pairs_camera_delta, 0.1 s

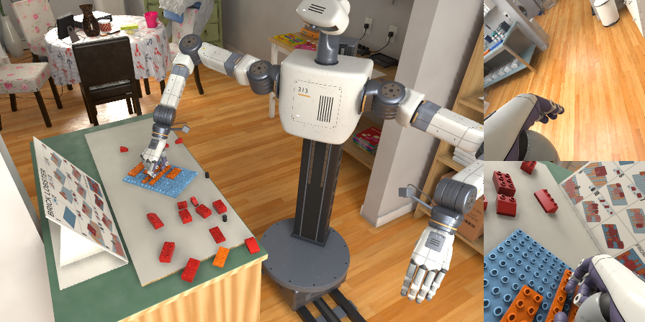R -317 46 1409, 1 82 58, -41 53 -74, 15, tips 17 25 106, 17 68 107, 7 43 74, -10 40 66, -21 40 59. L 422 283 905, 1 81 59, 58 -48 66, 96, tips 15 12 123, 21 -106 124, 4 -106 125, -13 -107 122, -28 -104 102. Base. Camera 888, -1 -81 -58

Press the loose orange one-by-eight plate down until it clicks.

R: position x=+0 y=+6 z=+4 rotation rx=-0.1 ry=+0.7 rz=+0.5 grip=+1 thumb thumb_x=+0 thumb_y=+0 thumb_z=+0 index index_x=+0 index_y=+0 index_z=+0 middle middle_x=+0 middle_y=-1 middle_z=+0 ring ring_x=+0 ring_y=+0 ring_z=+0 little little_x=+0 little_y=+0 little_z=+0 | L: position x=+0 y=+0 z=+0 | base forward=+0 left=+0 turn_left=+0.0
